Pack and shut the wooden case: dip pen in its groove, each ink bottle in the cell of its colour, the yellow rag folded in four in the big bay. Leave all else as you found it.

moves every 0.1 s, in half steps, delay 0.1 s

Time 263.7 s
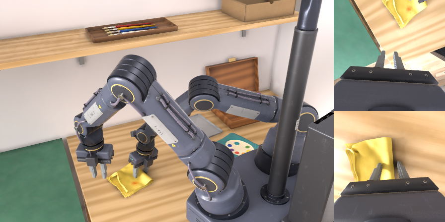C531 R470739526482598511577507563043e529627491 L441698476501600507599500486023e481586432

hold
R504500499500500500467
R504500499500500500500
hold
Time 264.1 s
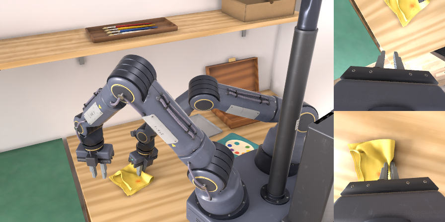C531 R470739526481598512577507563004e529626491 L441698476501600507599500486023e481586432

hold
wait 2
R511472506503500497500
R516438509506500494500
R517406512506500494500e524452472
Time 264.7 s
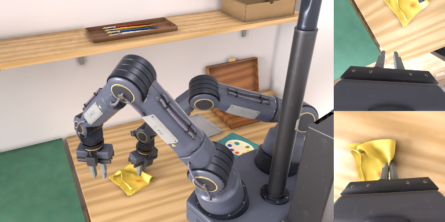C531 R471735526483598513577505563004e531623489 L441698477501600507599500486023e481586432

R517396514506500494500e529446475
R517390514504500495500e531442487
R519392519e535440496
R534406538501504498500
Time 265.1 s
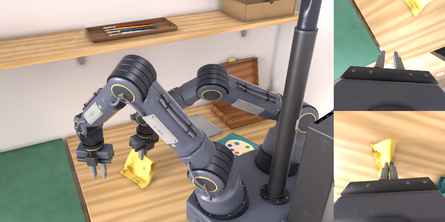C531 R474714529486598516577500563004e538610485 L441698476501600507599500486023e481586432

R552428562500508500500
R564460583500512500500
R571482596500514500500
R575494601500514500500
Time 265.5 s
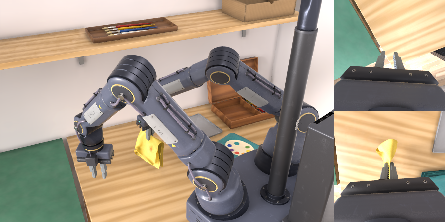C531 R484702543488598517581500559004e544601493 L441698476501600507599500486023e481586432

R578494600500514500500
R576494597500512500500e514486555
R578494600501514498500
R576496597500514500500
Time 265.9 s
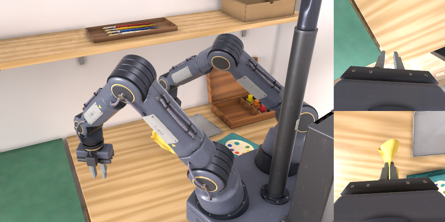C531 R500701563489598517586501551004e547597505 L441698477501600507599500486023e481586432

R579496602502514501500
R578498598502514501500
R581500597501514498500
R581504595500510500500
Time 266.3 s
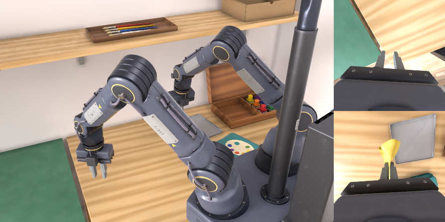C531 R516700584491598519591500542004e552596520 L441698477501600507599500486023e481586432

R583508595e527506574
R586510592e529510574
R587514590
R586516588
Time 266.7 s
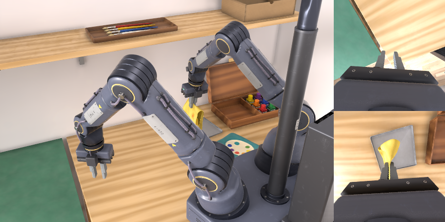C531 R533703603492598519592500539004e559597535 L441698477501600507599500486023e481585432

R586518586
R587522578499500504500
R584528566498500508500
R583534557495502517500
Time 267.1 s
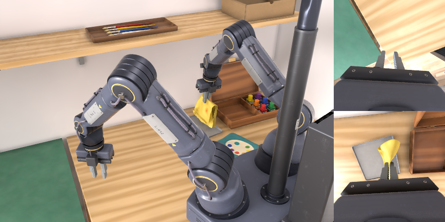C531 R550707620490598518592502540004e569601551 L441698477501600507599500486023e481585432

R576540545491502522500e581530576
R576544539490500526500e588538574
R573542535490500526500e584544566
R579536535491500520500e575544555
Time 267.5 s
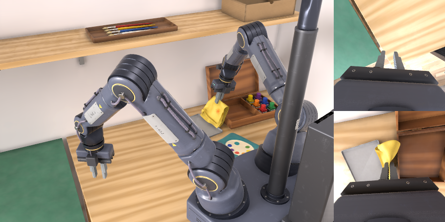C531 R566716630475596512590518539004e587608566 L441698477501600507599500486023e481586432

R580530533496500511500
R580528533
R576528530
R569530528
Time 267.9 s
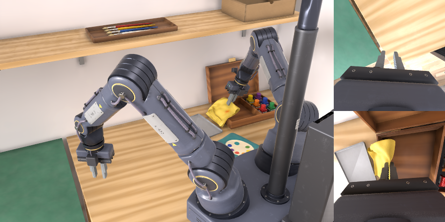C531 R582723637468594509589526538004e598617573 L441698477501600507599500486023e481585432

R556532522
R543534518
R536536513
R532536510
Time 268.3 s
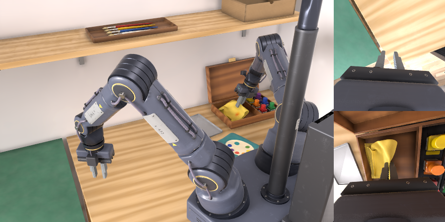C531 R593730642468594509589526538004e603625577 L441698477501600507599500486023e481585432

R529532509
R517518505
hold
hold
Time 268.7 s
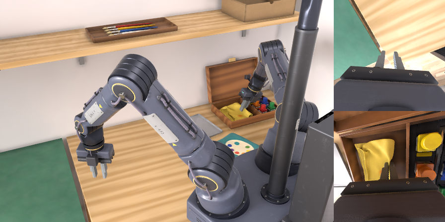C531 R598735643468594509589526538004e606629579 L441698477501600507599500486023e481585432

hold
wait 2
R499498497
hold
hold
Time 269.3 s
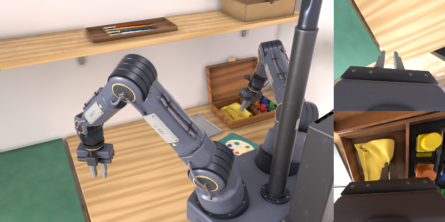C531 R598735643469594509589526538004e605629579 L441698477501600507599500486023e481585432

hold
R501498498500500500512
hold
hold
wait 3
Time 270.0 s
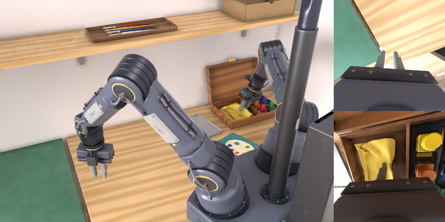C531 R598735643469594509589526538016e605629579 L441698477501600507599500486023e481585432

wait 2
R508476496
R514452494500500500540
R517434493503500499540
R511434491507502498540e493446477
